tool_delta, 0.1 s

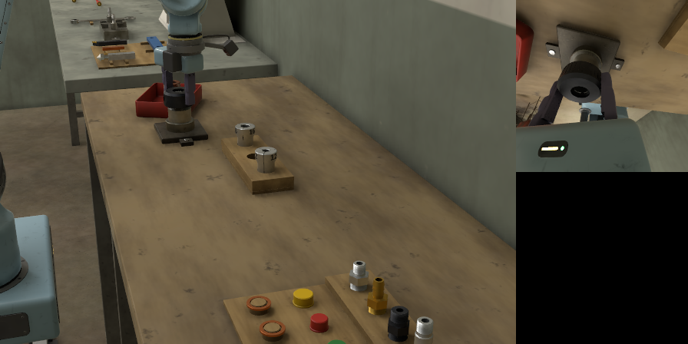R -135 408 1378, 0 100 0, 67 0 -74, 57. Camera 489, 0 38 93, 100 1 0

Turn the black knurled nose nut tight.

R488498500501499547491
